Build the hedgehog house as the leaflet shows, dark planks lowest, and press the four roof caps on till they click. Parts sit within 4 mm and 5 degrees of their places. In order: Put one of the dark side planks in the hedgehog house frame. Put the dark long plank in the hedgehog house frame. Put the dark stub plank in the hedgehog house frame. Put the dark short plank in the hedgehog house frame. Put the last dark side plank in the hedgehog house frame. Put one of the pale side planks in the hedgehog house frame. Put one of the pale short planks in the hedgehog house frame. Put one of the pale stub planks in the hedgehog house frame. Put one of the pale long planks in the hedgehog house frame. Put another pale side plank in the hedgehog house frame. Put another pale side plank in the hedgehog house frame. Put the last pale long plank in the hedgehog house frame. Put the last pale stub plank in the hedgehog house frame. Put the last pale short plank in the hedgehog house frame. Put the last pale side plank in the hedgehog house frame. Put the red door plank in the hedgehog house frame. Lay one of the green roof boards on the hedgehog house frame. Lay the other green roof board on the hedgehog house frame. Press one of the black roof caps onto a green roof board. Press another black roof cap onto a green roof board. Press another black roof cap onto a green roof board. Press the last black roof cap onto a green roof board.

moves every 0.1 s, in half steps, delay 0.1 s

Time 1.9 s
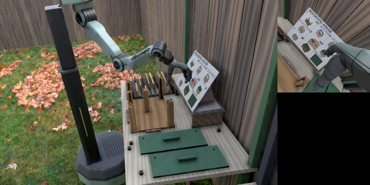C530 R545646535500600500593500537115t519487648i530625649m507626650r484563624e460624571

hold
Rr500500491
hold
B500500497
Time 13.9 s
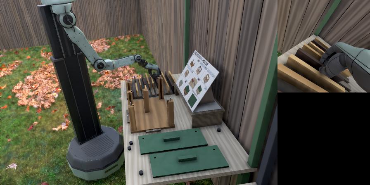C530 R517712691515599502598485511014t519540649i531573650m508573650r487549580e404650643

Rt500505500i500495500m500495500
Rt501506498i499498499m500498499
R500502500t502518494i498493497m499494496r500500497
R500488500t503528489i497488495m499489494r500500496
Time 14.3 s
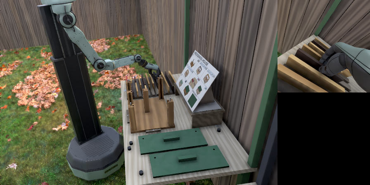C530 R517711691515599502598485511008t519542649i531570650m508570650r487549580e404650643

R500468498t503530487i498486494m499487493
R501448496i498485494m499486493r500500496
R500436488500502500500
R499426465500510500500r500500497
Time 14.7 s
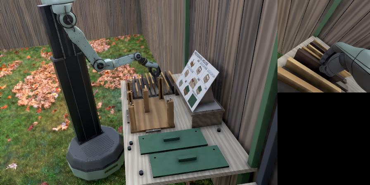C530 R517703691515599502598485511006t519544648i531569650m508570649r487549575e403650642

R496420443500516500500r500501497
R492430424498520500500
R492442410498524502500m500486494r500501497
R493448404498528502500
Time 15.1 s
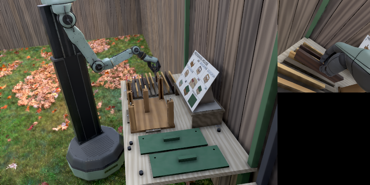C530 R516689679516599500599484501006t519544648i531569650m507570649r487550571e400652639

R493452404498528502500r500501497
R493452404498528502500
R495450402498528500500
R493450402496528499500r499501499
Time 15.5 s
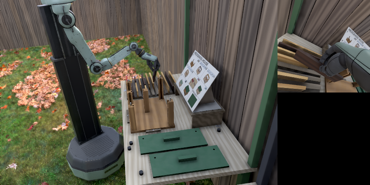C530 R514678658514599496597485480006t519544648i531569650m509570650r487551568e399653635

R493450402496528501500
R493450402498528502500
R493450402498528502500
R493448402498528502500
